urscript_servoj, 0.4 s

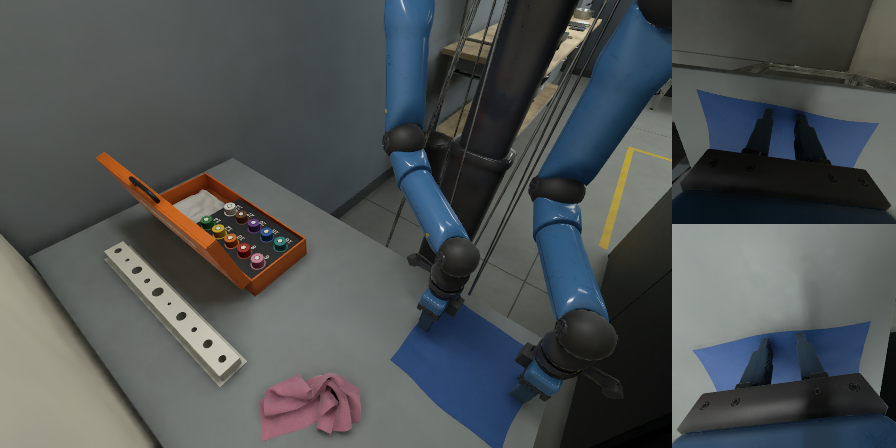R joints -53 13 71 0 -84 -33, 340 123 20, 0 0 -100, -100 7 0, 35. L joints 25 -8 95 0 -88 -119, 354 344 19, -1 0 -100, 100 -6 0, 32. Torso joints 845. Base. Camera 808 189 701, -58 -44 -69, -64 77 4
servoj([-0.9184, 0.2191, 1.2474, -0.0047, -1.4657, -0.5832]) # right
rq_move(161) # right
servoj([0.4373, -0.1350, 1.6573, 0.0003, -1.5279, -2.0711]) # left
rq_move(168) # left
set_torso([0.845])
set_base([0.000, 0.000, 0.0000])

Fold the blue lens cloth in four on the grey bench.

servoj([-0.9185, 0.2170, 1.2424, -0.0047, -1.4585, -0.5836]) # right
servoj([0.4375, -0.1351, 1.6517, 0.0001, -1.5208, -2.0710]) # left
set_base([0.000, 0.000, 0.0001])
